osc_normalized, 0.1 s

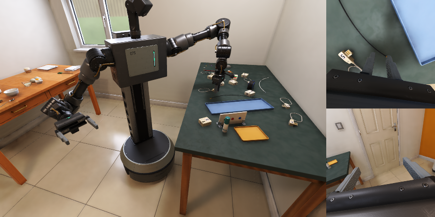R 454 -440 174, 94 34 -7, 34 -94 3, 110. L 344 480 62, -3 4 -100, 32 -94 -4, 29. Base. Camera 1030 -380 588, -73 41 -55, 51 86 -3

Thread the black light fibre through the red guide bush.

[0.000, 0.000, 0.000, 0.000, 0.000, 0.000, -1.00, 0.002, 0.020, 0.005, -0.087, -0.016, -0.259, 0.48, 0.000, 0.000, 0.000]
